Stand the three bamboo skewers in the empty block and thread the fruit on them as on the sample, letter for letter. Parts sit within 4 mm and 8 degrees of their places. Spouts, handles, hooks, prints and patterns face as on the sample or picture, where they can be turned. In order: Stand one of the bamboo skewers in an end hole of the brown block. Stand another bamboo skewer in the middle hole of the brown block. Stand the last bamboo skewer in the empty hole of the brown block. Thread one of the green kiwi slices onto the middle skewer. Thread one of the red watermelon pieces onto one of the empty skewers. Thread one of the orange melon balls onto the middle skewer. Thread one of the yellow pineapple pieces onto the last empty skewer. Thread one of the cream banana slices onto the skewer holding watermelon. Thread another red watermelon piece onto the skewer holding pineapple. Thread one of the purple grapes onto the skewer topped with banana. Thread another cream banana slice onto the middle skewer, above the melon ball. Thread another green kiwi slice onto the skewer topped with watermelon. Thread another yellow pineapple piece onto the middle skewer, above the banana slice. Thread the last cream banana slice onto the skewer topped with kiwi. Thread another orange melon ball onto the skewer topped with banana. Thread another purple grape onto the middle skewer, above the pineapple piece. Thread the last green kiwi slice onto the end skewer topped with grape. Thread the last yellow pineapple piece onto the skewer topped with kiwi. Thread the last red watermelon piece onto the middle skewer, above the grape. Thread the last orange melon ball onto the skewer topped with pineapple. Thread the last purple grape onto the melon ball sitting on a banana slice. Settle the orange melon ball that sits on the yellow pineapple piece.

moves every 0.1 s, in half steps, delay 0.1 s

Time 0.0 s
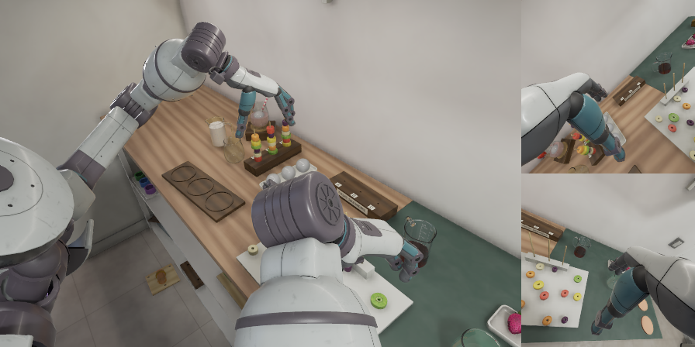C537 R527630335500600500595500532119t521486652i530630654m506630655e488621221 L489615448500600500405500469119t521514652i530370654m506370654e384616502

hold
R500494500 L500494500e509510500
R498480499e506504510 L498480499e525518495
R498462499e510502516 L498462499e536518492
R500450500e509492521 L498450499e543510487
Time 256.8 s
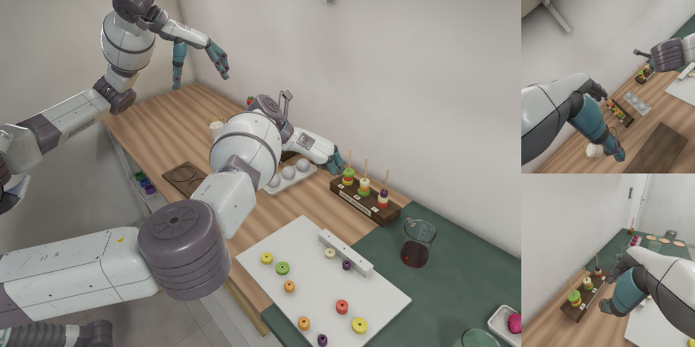C537 R528651441533588534574498433024t521527653i522589655m509554593e459600333 L445593486500600500405500469119t521514652i530370654m506370654e356616533

R427540414500468504500
R427542414500468504500
R426542416499470502500
R426542416499470502500
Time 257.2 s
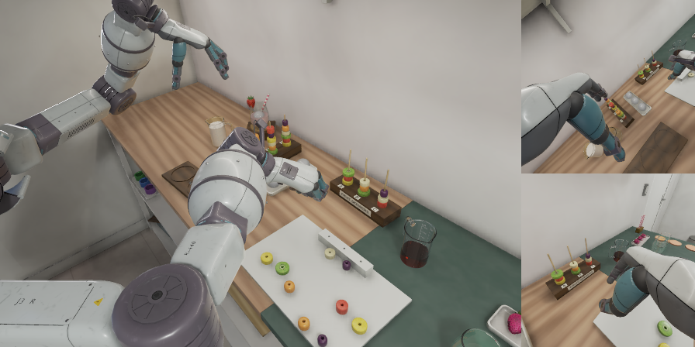C537 R513659424524588540587499451024t521527653i522589655m509554593e459603305 L445593486500600500405500469119t521514652i530370654m506370654e356616533

R426540418501468503500
R426538416501468503500e459514377
R426538416499468502500e453512383
R426538416499470502500e447514386
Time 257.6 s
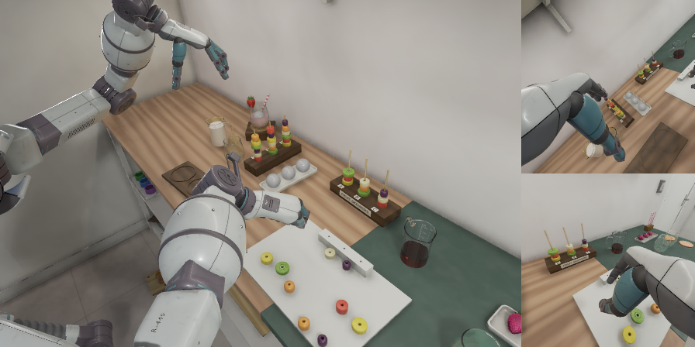C537 R497666408515588544596498471024t521527653i522589655m509554593e452607280 L445593486500600500405500469119t521514652i530370654m506370654e356616533

R427538419501470503500e440518387
R432536424501470503500e436516394
R446530440501476503500e445512415
R464520461501484503500
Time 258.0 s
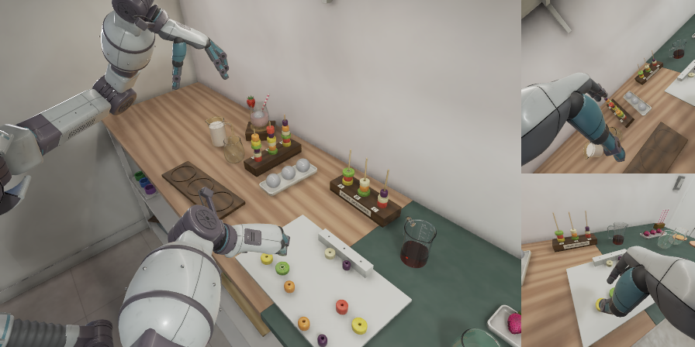C537 R483673392506588546600499490024t521527653i522589655m509554593e441610257 L445592486500600500405500469119t521514652i530370654m506370654e356616533

R482512482
hold
R500502500
hold
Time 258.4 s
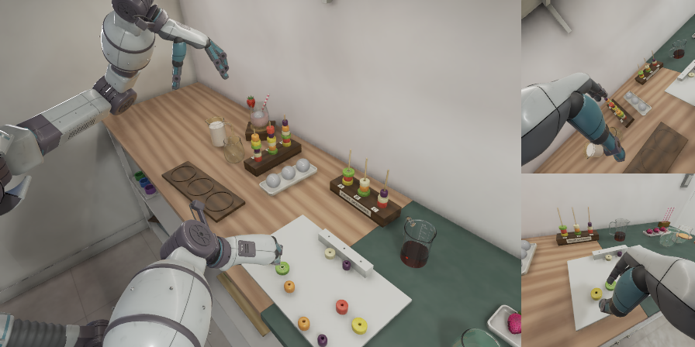C537 R479675388503588547600500495024t521527653i522589655m509554593e436611250 L445593486500600500405500469119t521514652i530370654m506370654e356616533

R501502503
R504508514
R509516525500498500500
R511524535
R511528535
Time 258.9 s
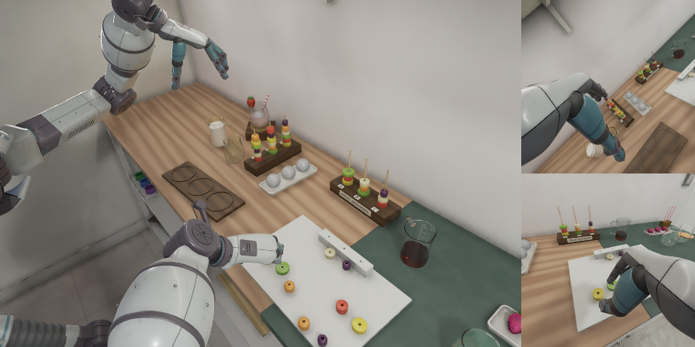C537 R480677391502588547600500496024t521527653i522589655m509554593e437612253 L444592485500600500405500469119t522514652i530370654m506370654e356616532

R508532524
R502532513
R501528503500500500500
R500524500
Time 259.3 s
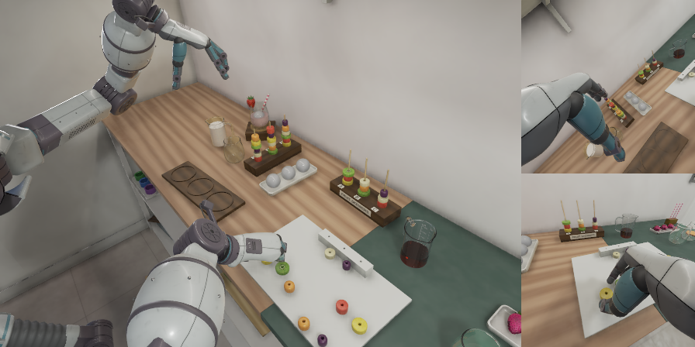C537 R482683396502588547600500496024t521527653i522589655m509554593e441615258 L445593486500600500405500469119t521514652i530370654m506370654e357616533

R500514500
hold
hold
R502504501i500498500
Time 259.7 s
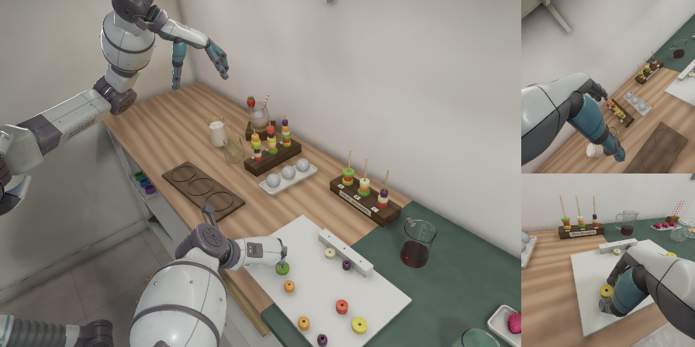C537 R482686396502588547600500496024t521528653i522589655m509554593e441617258 L445593486500600500405500469119t521514652i530370654m506370654e356616532

R501504503t500503500i500496500
Ri501495500
Rt500504500i501495500
Rt500504500i501495500
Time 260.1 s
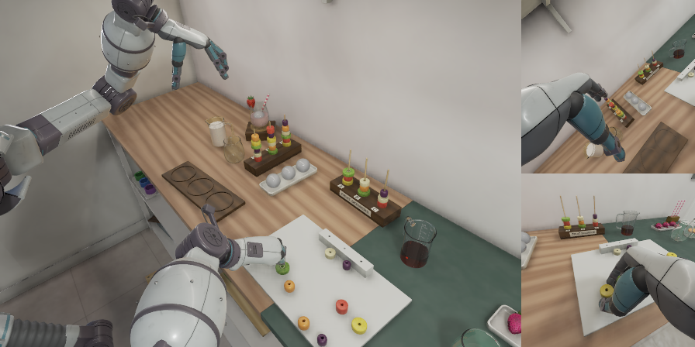C537 R482686396501588547600500496020t522529653i523585655m509554593e441617259 L444593486500600500405500469119t521514652i530370654m506370654e356616532

R502500501i500496500
R504484502t499504500i500496500e503482504
R511464506498502499500t499504500i500496500e505476507
R531446523498512499500t500508498i501492498m500500499e520472531
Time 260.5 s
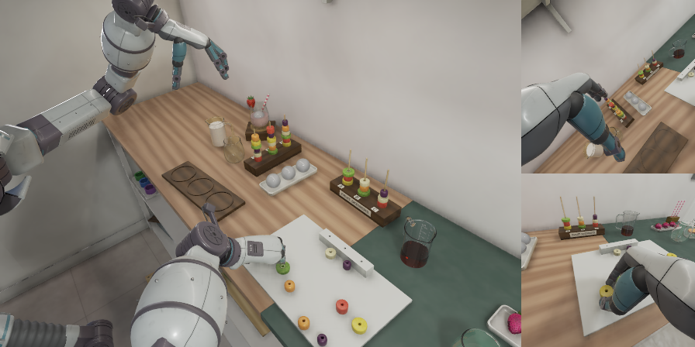C537 R482684397502588547600500496016t521532653i523581655m509554593e442616259 L445593486500600500405500469119t521514652i530370654m506370654e356616533

R550442538500522500500t502518495i503482494m500499496e533478558
R570446552500530500500t503526492i504475491e543474577
R578454559500532500500m500500496
R581456561498532499500t503527492i504476491m500500496
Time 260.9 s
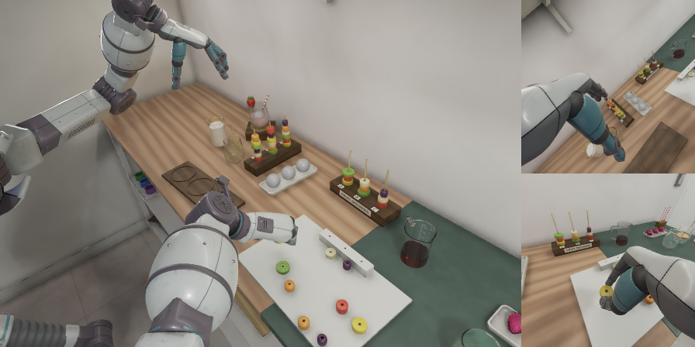C537 R494673405509588546598501480012t522533653i523578654m509554589e447610269 L444593486500600500405500469119t522514652i530370654m506370654e356616533

R579456560498534499500m500500496
R579456560499534497500m500500496
R579458560501534498500e529476608
R579458560499534497500i504476492m500500496e525476612
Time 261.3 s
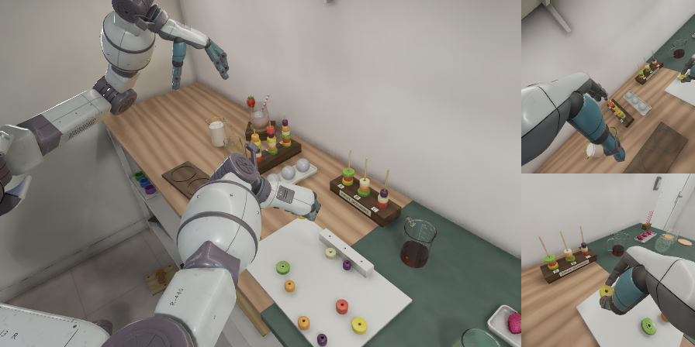C537 R511664417519589542591500458012t522533653i523578654m509554585e455607289 L445593486500600500405500469119t522514652i530370654m506370654e357616532

R581456561499534497500e520478617
R579460560498534499500m500500496
R581458561500532500500
R581458561501532498500
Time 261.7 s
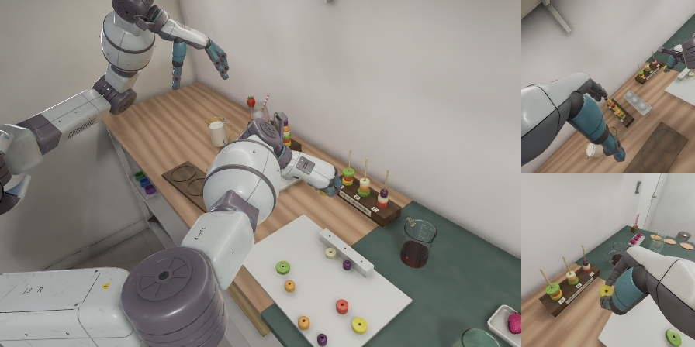C537 R527656429528589536579501438012t522533653i523578654m509554581e459603312 L445593486500600500405500469119t522514652i530370654m506370654e356616533

R581456561499534497500m500502499
R579456560499534497500
R574460557499530497500
R556470543499524497500
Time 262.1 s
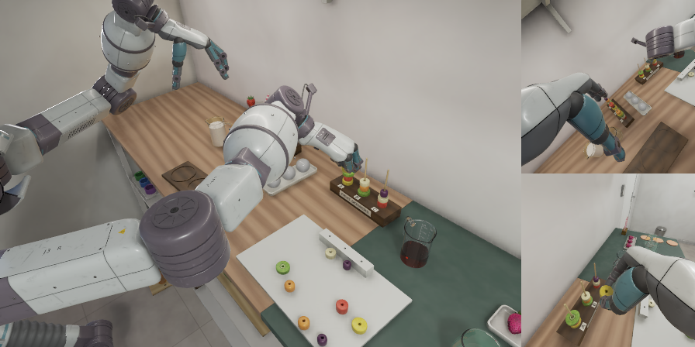C537 R544647440535589529563501422013t522533653i523578654m509556579e459600339 L445593486500600500405500469119t522514652i530370654m506370654e356616533

R539480529499518497500
R520490513
hold
hold
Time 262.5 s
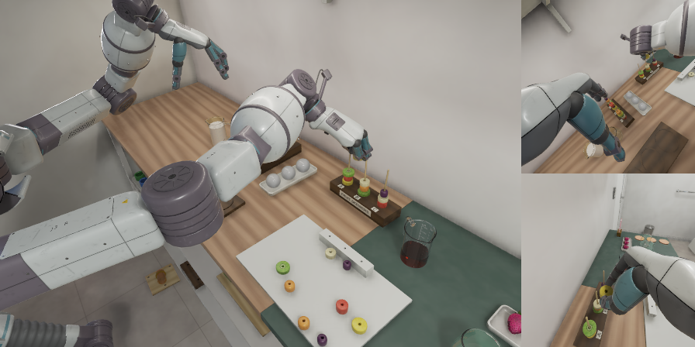C537 R551643446538589525554500416013t522533653i523578654m509556579e455599357 L445593486500600500405500469119t521514652i530370654m506370654e356616533

hold
R500500500501500498500
R500500500
R512502504
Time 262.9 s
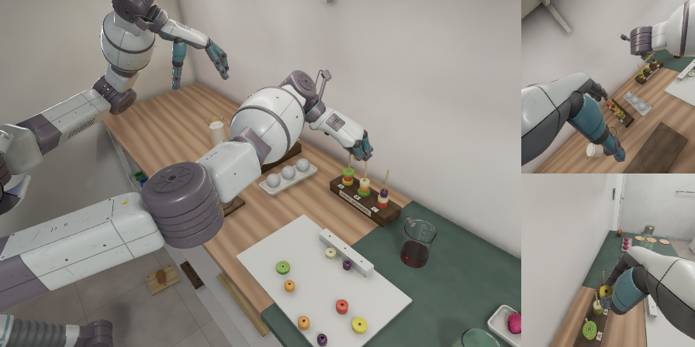C537 R551643446539589525554500416013t522533653i523578654m509556579e455599357 L445593486500600500405500469119t521514652i530370654m506370654e356616533

R527504512
R534508518499500497500
R527510517
R518512509
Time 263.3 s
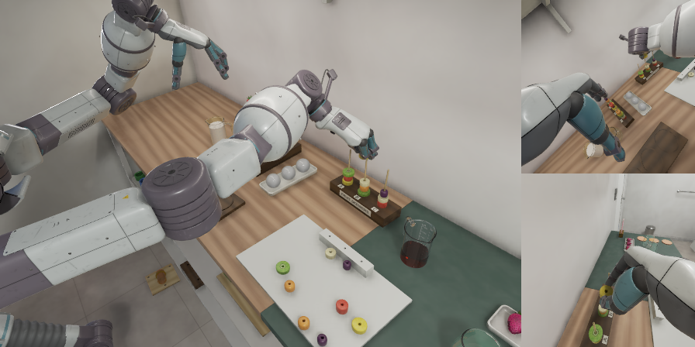C537 R556644448540588525554499416013t522533653i523578654m509556579e453600362 L445593486500600500405500469119t522514652i530370654m506370654e356616533

R507510504
R503510499
R500510500
R500512500
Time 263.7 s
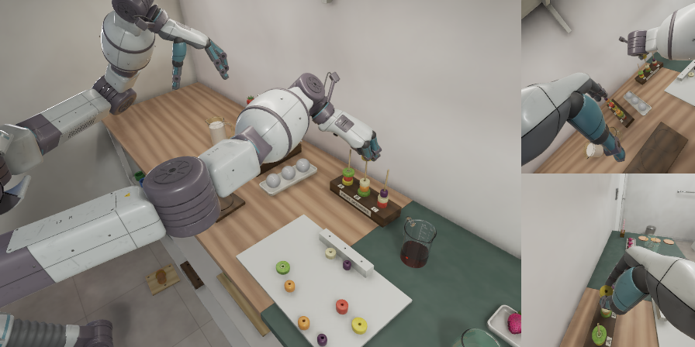C537 R558647449540588525554499416013t522533653i523578654m509556579e452601366 L445593486500600500405500469119t522514652i530370654m506370654e356616533

R499512502
R500514500
hold
hold
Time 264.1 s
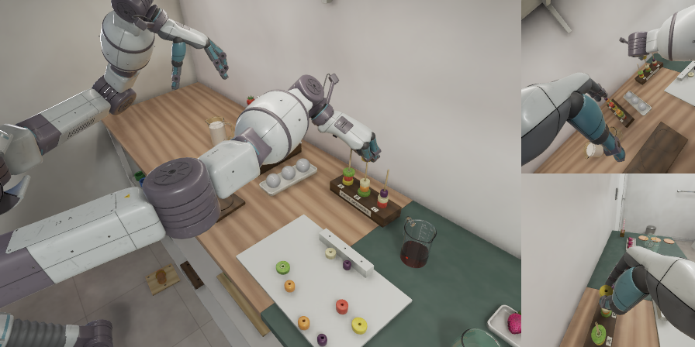C537 R557647449541588525554499416013t523533653i523578654m509556579e452602365 L444592486500600500405500469119t521514652i530370654m506370654e356616533

hold
hold
hold
R502510501
